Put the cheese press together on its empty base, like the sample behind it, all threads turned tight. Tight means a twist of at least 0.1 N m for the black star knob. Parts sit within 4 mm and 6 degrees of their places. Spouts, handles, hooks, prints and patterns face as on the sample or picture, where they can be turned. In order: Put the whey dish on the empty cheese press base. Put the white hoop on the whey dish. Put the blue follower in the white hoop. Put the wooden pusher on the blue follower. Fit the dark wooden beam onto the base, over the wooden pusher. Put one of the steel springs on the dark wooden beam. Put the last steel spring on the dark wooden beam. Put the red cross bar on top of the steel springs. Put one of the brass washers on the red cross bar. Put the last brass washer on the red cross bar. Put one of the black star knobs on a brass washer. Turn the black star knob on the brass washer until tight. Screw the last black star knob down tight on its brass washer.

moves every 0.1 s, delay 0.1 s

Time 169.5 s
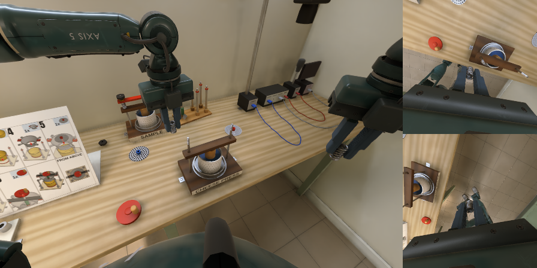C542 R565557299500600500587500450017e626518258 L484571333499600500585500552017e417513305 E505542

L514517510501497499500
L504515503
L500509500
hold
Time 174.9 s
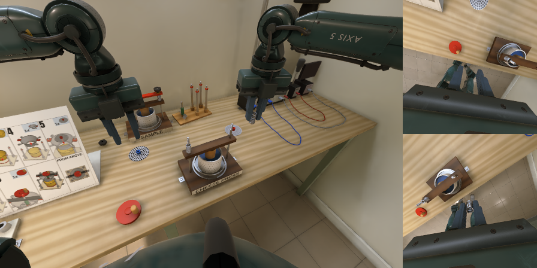C542 R533569345500600500599500512017e588519297 L454563313501600501589499545031e384516281 E505542

R480516530501487501500 L485494489499502500500
R489517518501491500500 L492497495
R496516508501495500500
R500510502
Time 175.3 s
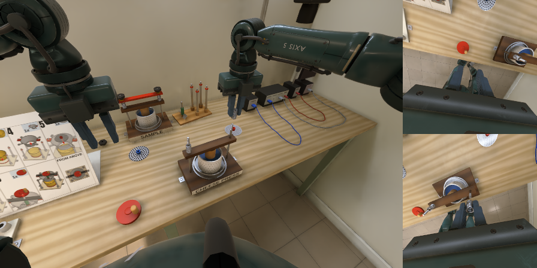C542 R526576355500600500596500529017e579524302 L448561309501600500590499543031e381518276 E505542

hold
hold
hold
hold
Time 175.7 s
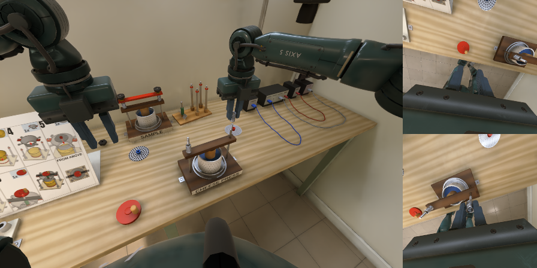C542 R526578355500600501595500530017e580524302 L448561309500600500590500543031e381518277 E505542

R501502500
R501504500499500500500
R501506500
R500506500
R501505500500501500500
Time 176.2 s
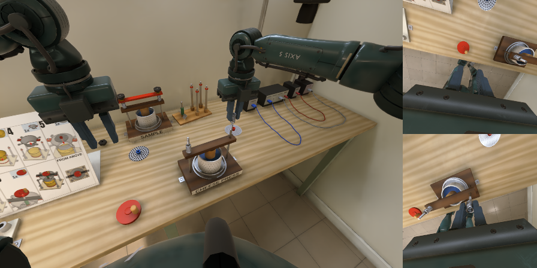C542 R526580355500600500595500530017e580525302 L448561309500600500590500543031e381518277 E505542

R501504500
R500504500
R499504500
R500504500
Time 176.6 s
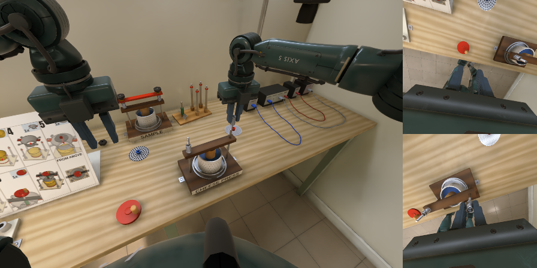C542 R526582355500600500596500529017e580526302 L448561309500600500590500543031e381518277 E505542

R500504500
R500503500
hold
hold
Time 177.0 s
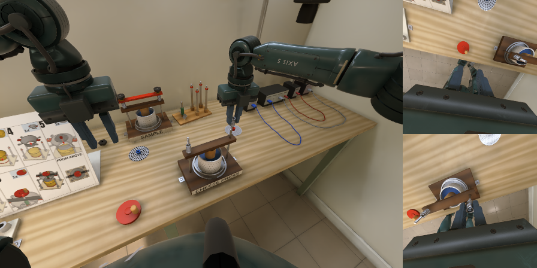C542 R526583355500600500596500529017e580527302 L448561309500600500590500543031e381518277 E505542

R500500500
hold
R500504500
R500512500
R500518500
